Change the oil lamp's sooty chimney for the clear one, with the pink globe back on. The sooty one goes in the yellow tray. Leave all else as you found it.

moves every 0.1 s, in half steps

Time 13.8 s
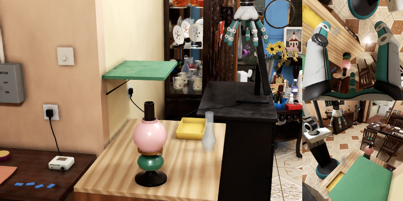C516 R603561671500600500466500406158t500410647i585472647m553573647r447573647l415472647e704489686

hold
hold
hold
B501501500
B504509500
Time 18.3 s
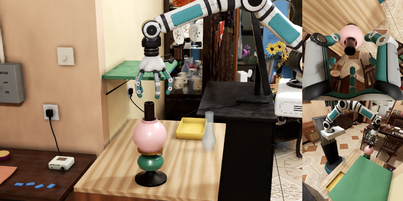C516 R503605629501600500466501406104t500440646i557481647m535548647r465548647l443481647e600515639

R472518501
R487508502
hold
R501498502
R503498501
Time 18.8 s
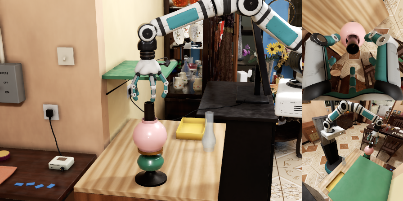C516 R498608629500600500466500406104t500440647i557481647m535548647r465548647l443481647e596519638

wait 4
R504496502
R507494503
hold
hold
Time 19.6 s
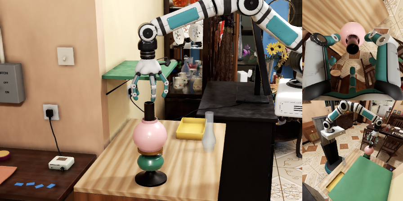C516 R498607629500600500466500406104t500440647i557481647m535548647r465548647l443481647e597519639

hold
R506516501t500503500i498501500m499498500r502498500l502501500
R507536503t500507500i494502500m496495500r504495500l506502500
R507560503t500510500i491503500m494492500r505492500l509503500
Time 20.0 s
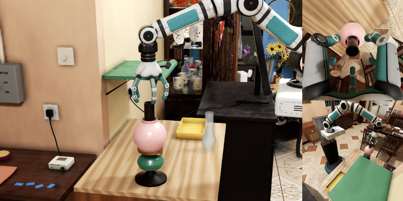C516 R499611629500600500466500406099t500442647i555482647m534547647r466547647l445482647e596519638

R504576502t500511500i489504500m493491500r506491500l511504500
R504584502t500511500i489504500m493491500r507491500l511504500
R504576502t500511500i489504500m493490500r507490500l511504500
R504556502t500511500i489503500m494491500r507491500l511503500
